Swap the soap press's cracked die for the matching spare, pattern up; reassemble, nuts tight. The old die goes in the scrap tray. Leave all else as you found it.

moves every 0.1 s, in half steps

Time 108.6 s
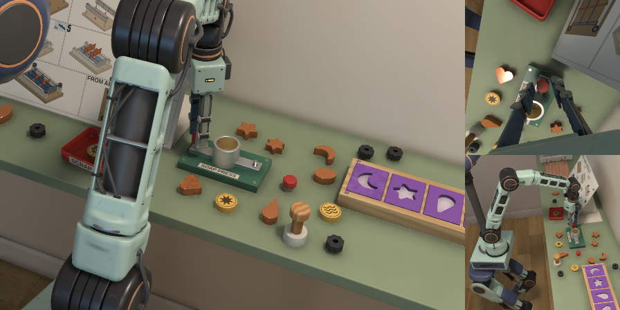C538 R499699517500600499471501596038e484601436

R500500500500392500500
R502500499501410502500
R500500500501430502500
R500500500500438500500
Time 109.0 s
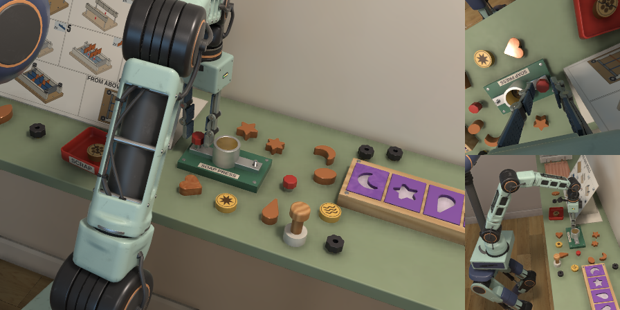C538 R499699517500600499411500546038e487602435

R500500500500448500462e518502496
R500500500500470500500
hold
hold
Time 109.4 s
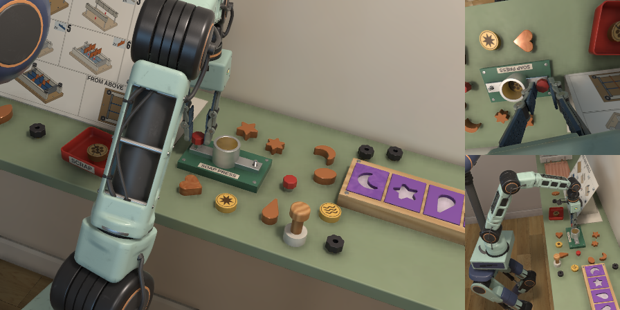C538 R499699517500600499403500523027e489602435

hold
hold
hold
hold
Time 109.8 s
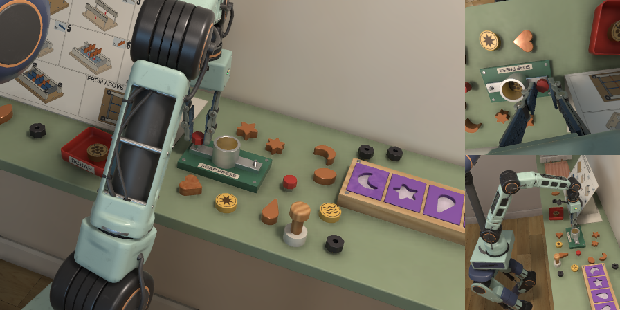C538 R499699517500600499403500523027e489602435

R500500500500548500500
R500500500500596500500
R500500500500614500500
R500500500500614500500
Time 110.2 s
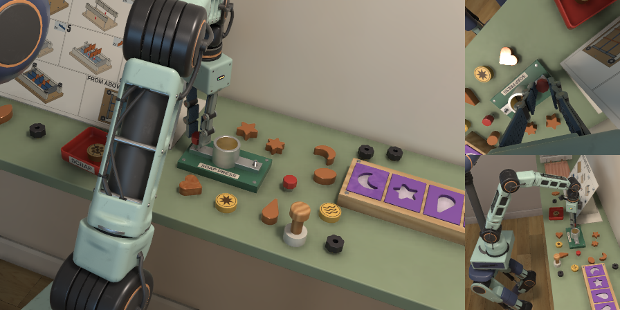C538 R499699517500600500430500572027e487601435

R500500500500614500500
R500500500500612500500
R499500498499614498500
R499502498499616498500
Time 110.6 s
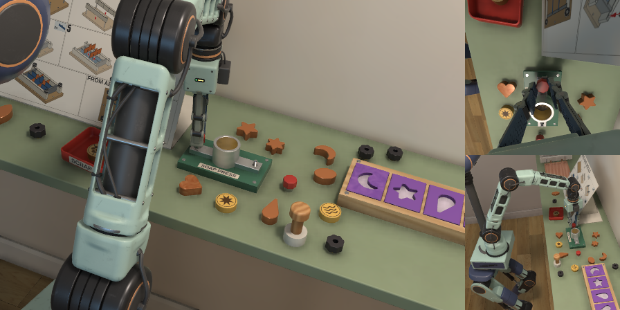C538 R499699517500600500520500598027e483601436

R499502498498614501500
R499502498498612501500
R499502498500614500500
R499502498500614500500
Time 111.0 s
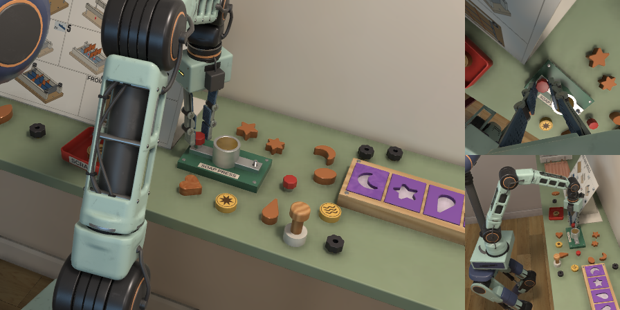C538 R499699517500600500587500549027e480601436

R499502498498612501500
R499502498498614501500
R499502498500616500500
R499502498500614500500
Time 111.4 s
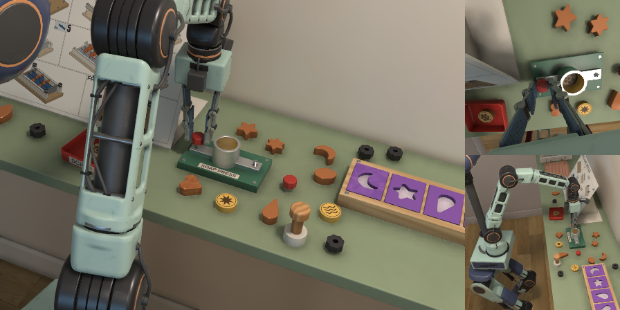C538 R499699517500600500594500465027e477601437

R499502498498612501500
R499502498498614501500
R499502498500616500500
R497502499500614500500
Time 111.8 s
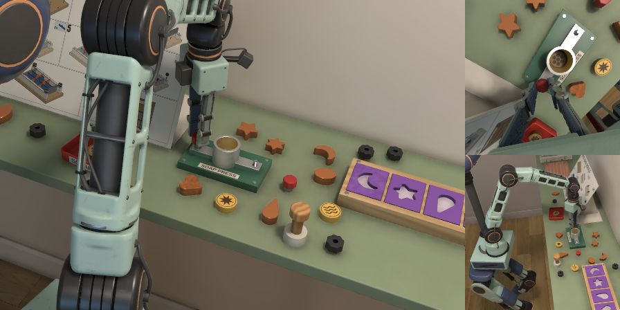C538 R499699517500600500535500406027e474601438

R497502499500614500500
R497502499500614500500
R497502499500614500500
R497502499500614500500
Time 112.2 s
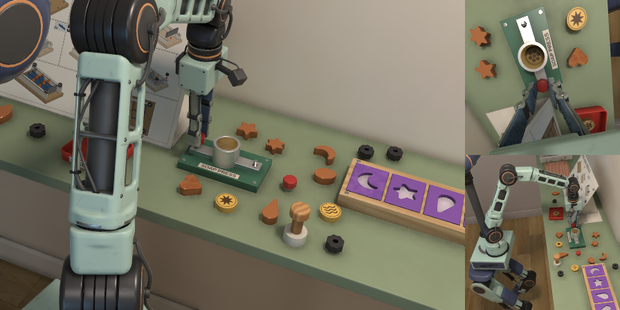C538 R499699517500600500452500412027e471602439

R497502499500614500500
R497502499500612500500e474506511
R497502499500612500500
R497502499499610498500
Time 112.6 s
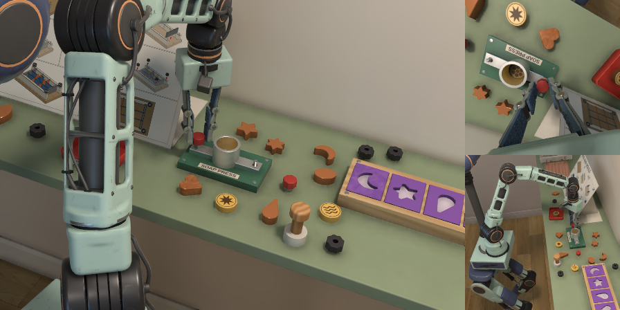C538 R499699517500600500405500468027e466603441

R497502499497588499500
R497502499498562501500
R497502499500550500500
R499504498499548498500
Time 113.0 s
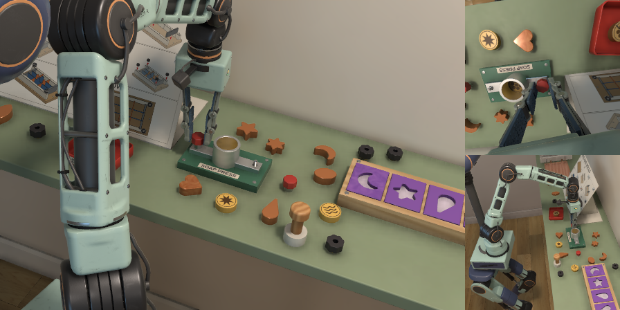C538 R499699517500600500404500527027e463604442

R499504498498540501500e469514514
R499502498498522501500
hold
hold
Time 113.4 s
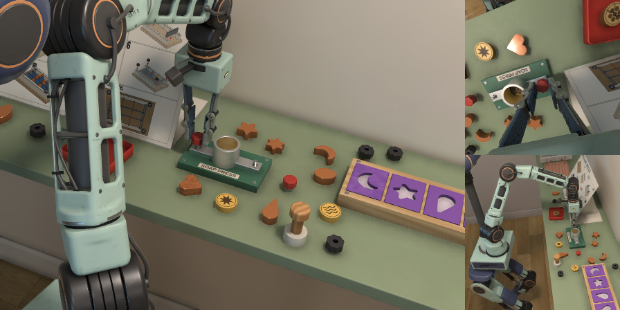C538 R499699517500600500409500541027e459605443

R499502498499498498510
Re491504505
hold
R499502503498500501500
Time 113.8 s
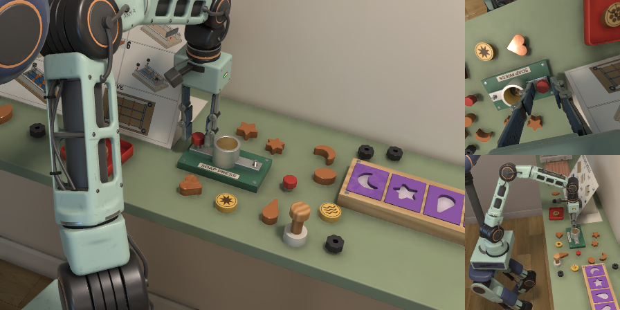C538 R499700517500600500408500540037e458606444

R501500502498482501500e496504506
R500500500500436500500
R498500501501398502500
R502500499501384502500
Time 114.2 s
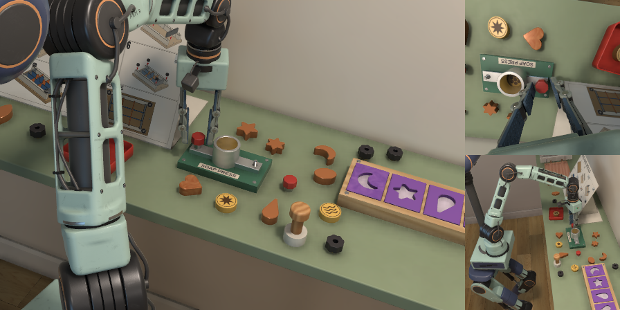C538 R499700517500600499400500498037e460605443

R502500499500384500500
R498498501500382500500
R498498501501382502500
R501500502501384502500
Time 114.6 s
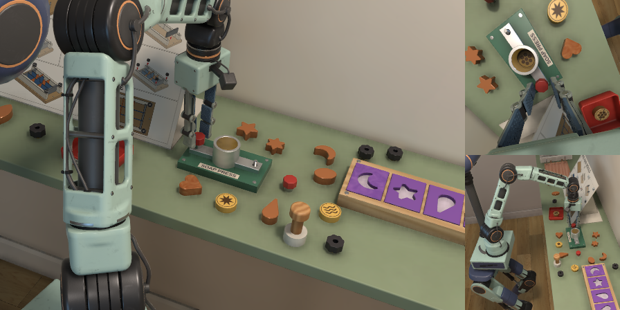C538 R499700517500600499447499415037e465603441

R502500499500384500500
R500500500500384500500
R500500500501384502500
R500500500501384502500
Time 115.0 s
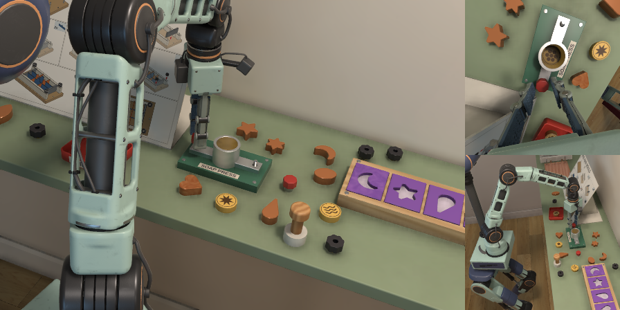C538 R499700517500600500532500405037e470602439

R500500500500382500500
R500500500500384500500
R500500500500384500500
R500500500500382500500
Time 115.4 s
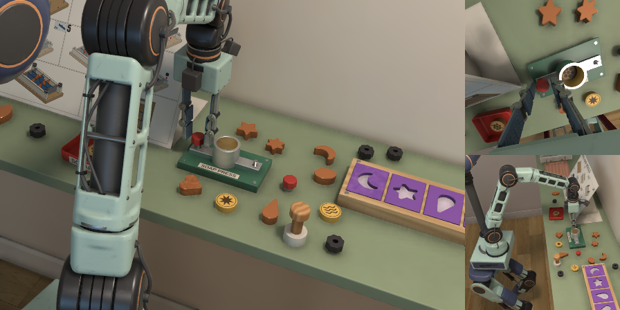C538 R499700517500600500589500454037e474601438

R500500500500382500500
R502500499498384501500
R500500500498384501500
R500500500501384502500
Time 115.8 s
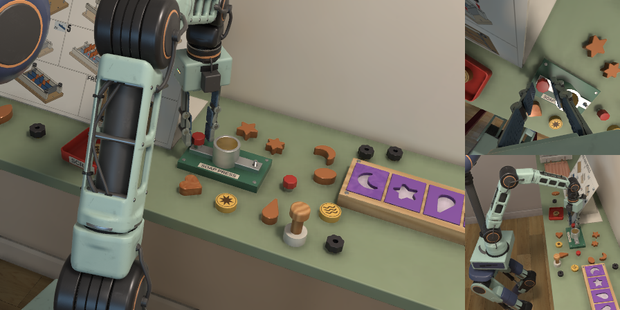C538 R499700517500600499586500550037e478601437

R500498500501384502500e509498495
R502500499500384500500
R498500501500384500500
R500500500500384500500
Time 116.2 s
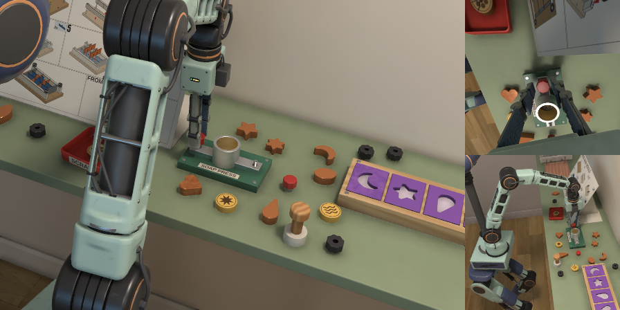C538 R499700517500600499527501596037e481601437

R502500499500384500500
R500500500501382502500
R500500500501384502500
R500500500500384500500
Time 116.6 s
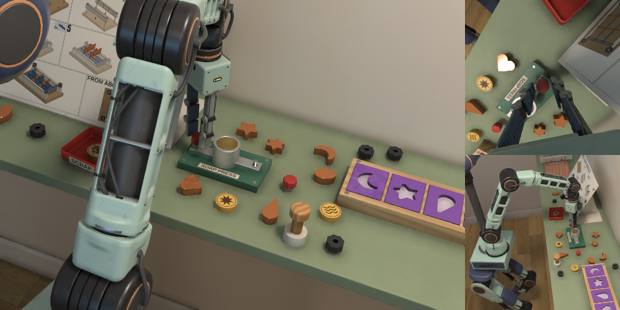C538 R499700517500600499443500582037e485601436

R500500500500396500500
R500500500500430500500
R500500500500456500500
R500500500501468502500
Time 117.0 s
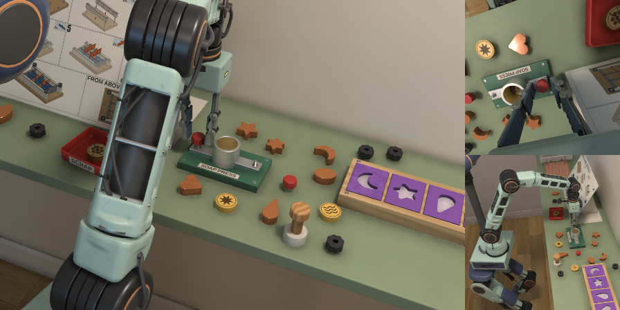C538 R499700517500600499407501537037e487602435

R500502500501470502500e518502496
R499502498500468500500e547508491
R500500500500468500500e572516489
R503496501500472500463e577520489
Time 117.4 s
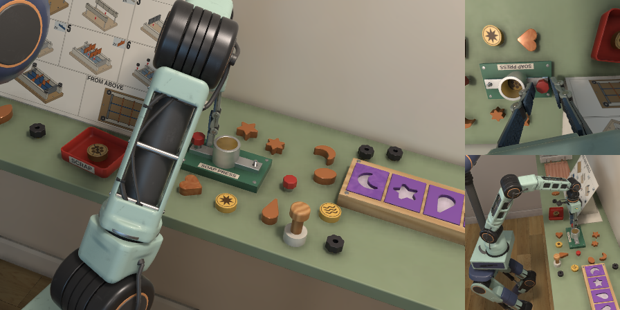C538 R499700517500600499401500514037e496603434

R501496502503482501500
hold
R500500500500500500500
hold
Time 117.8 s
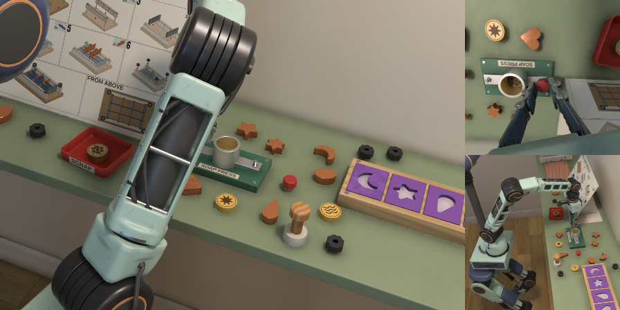C538 R499700517500600500400500506027e502605433

hold
hold
hold
R500500500500546500500
R500500500500592500500
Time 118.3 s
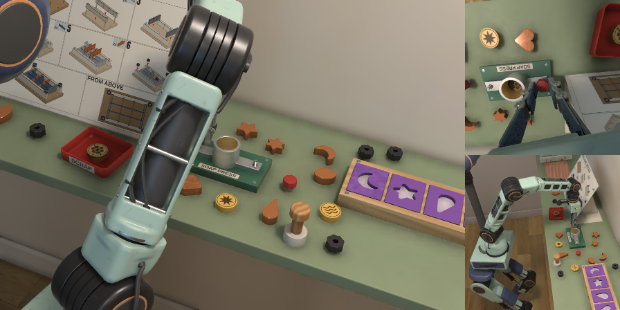C538 R499700517500600500404500529027e501604433

R500500500498608501500
R500500500498610501500
R500500500500608500500
R500500500500608500500
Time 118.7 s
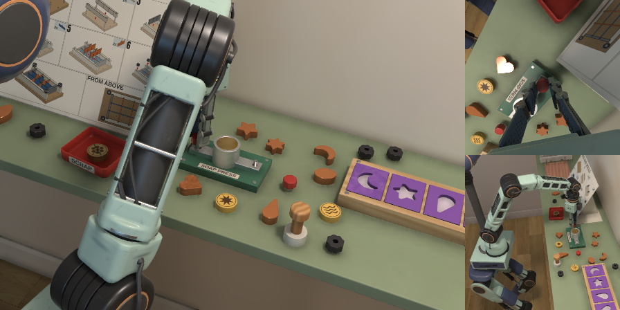C538 R499700517500600500457500590027e495603433

R500500500500610500500
R500500500498610501500
R500502500498608501500
R499502498497610499500
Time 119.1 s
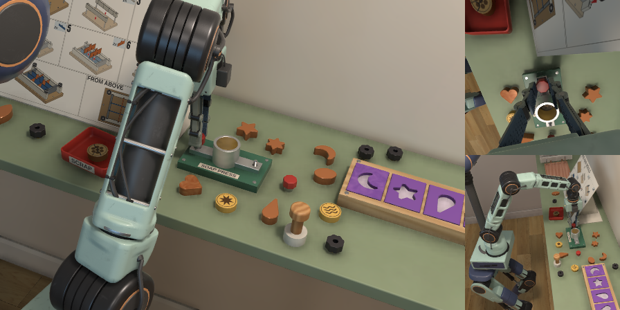C538 R499700517500600500537500593027e491602434

R501502497497610499500
R501502497498610501500
R501502497498610501500
R499502498498610501500
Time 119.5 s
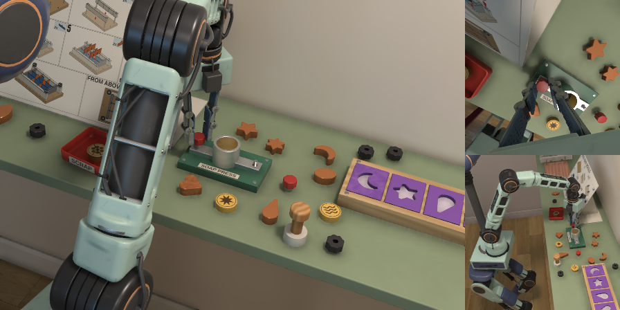C538 R499700517500600500594500535027e487601435

R499502498498608501500
R501502497498610501500
R501502497498612501500
R501502497498610501500
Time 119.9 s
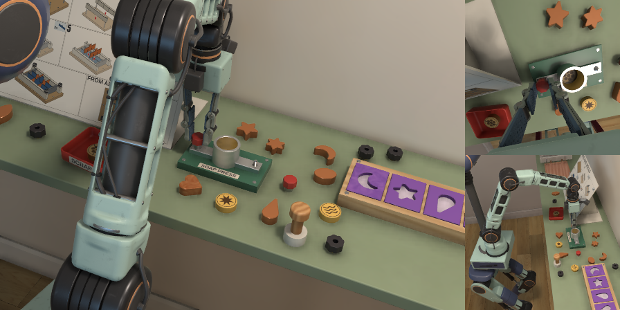C538 R499700517500600500589500454027e483601436

R501502497498610501500
R499502498498608501500
R499502498500608500500
R499502498500610500500
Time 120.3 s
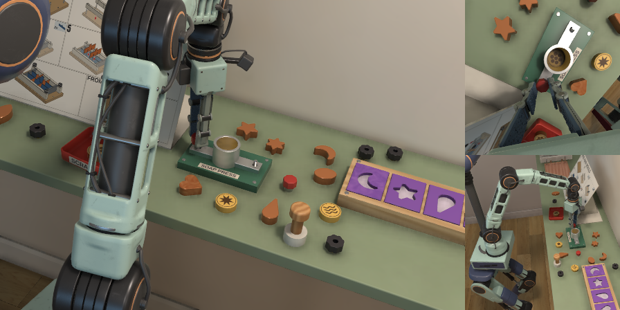C538 R499700517500600500537500407027e480601436

R501502497500612500500
R500500500500464500500
hold
hold
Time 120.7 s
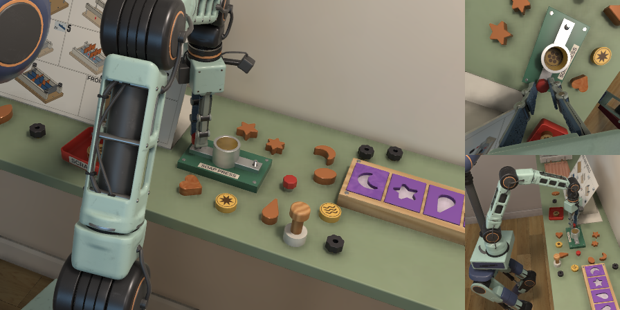C538 R500700517500600500528500404027e480601436

hold
hold
R497500499500496500510
R497500499500496500507
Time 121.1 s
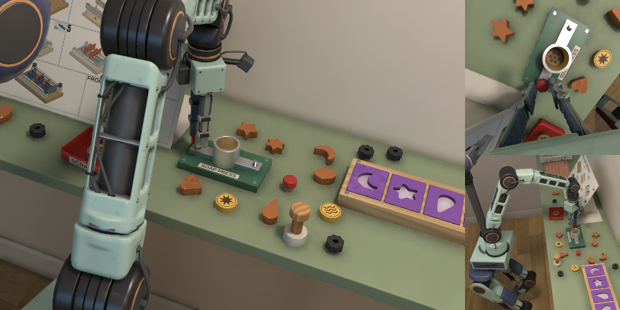C538 R499700517500600500533500406033e480601436

hold
hold
R501492502
R501476502
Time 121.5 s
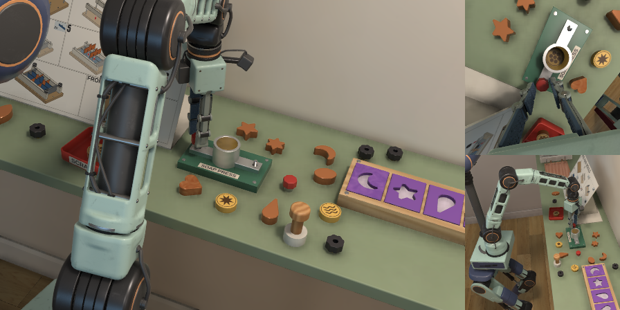C538 R499699517500600500534500406034e480601436

R515464495500496500510
R544464481500484500500
R572474470500474500500
R587488463498470501500
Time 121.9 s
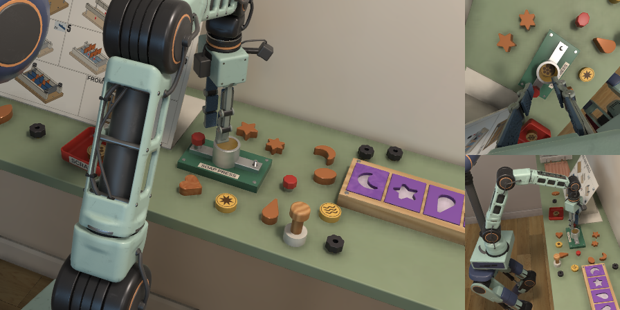C538 R510692512500600500546500411044e482599433

R592498461498468501500
R594500460500466500500
R594500458500466500500
R594500458500466500500
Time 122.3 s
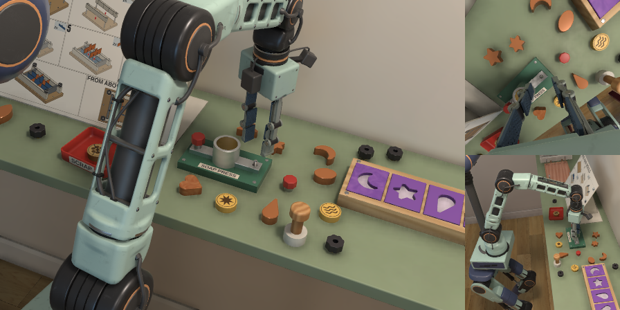C538 R531692503499600500567501426044e488599430

R589510462497468499500
R580528467499472498500
R558540477500480500500
R529540486500490500500
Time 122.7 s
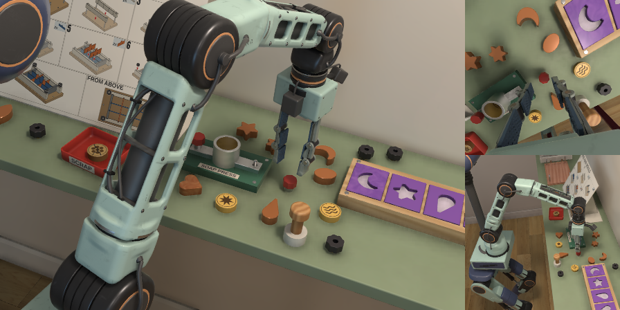C538 R546698497499600500579501439044e495602431

R509530495499496498500
hold
hold
hold
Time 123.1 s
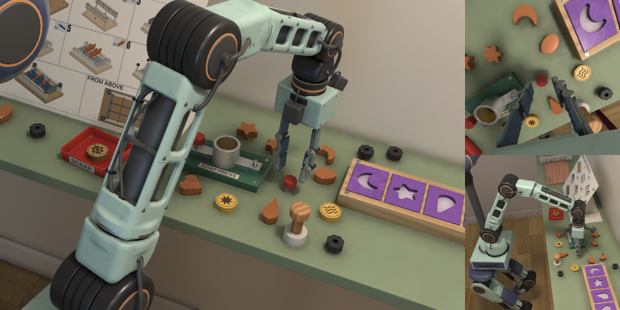C538 R546701497500600499580500440044e496602432

hold
R499510503
R499522503
R500530500
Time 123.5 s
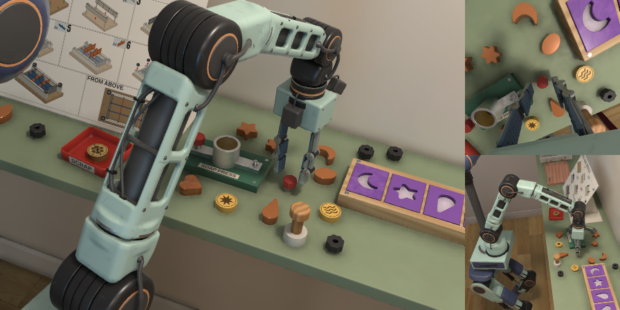C538 R546704497500600499580500440044e496603432

R500532500
R501520502
R498510501
hold
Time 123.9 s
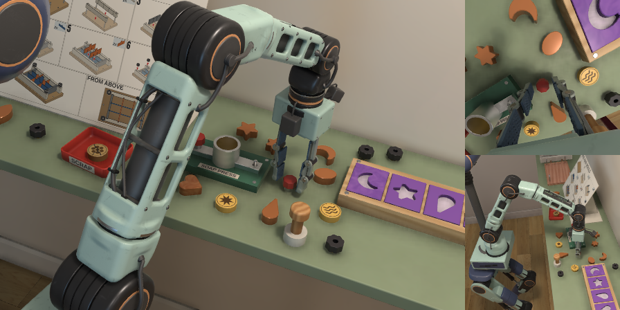C538 R546708497500600499580500440044e497603434

R500500500
hold
R500500500500500500460
R500500500500500500460
R500500500500500500460
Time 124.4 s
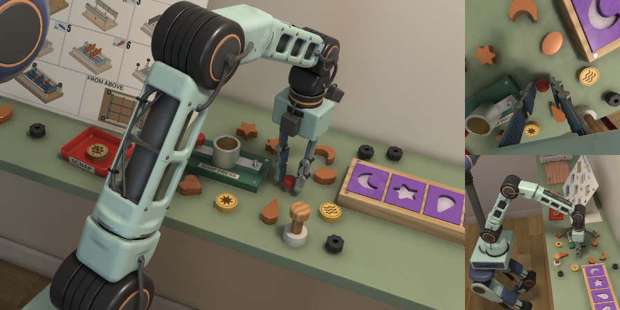C538 R546708497500600499580500440028e497603433

R500500500500500500467
hold
hold
hold
hold
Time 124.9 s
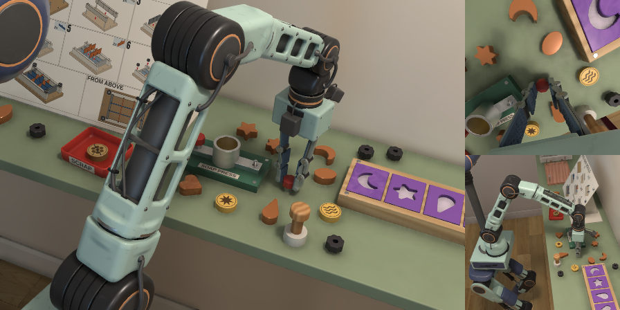C538 R546708497500600499580500440027e497603433

R500492500
R500480500
R500452500500494500500
R498430501500482500500
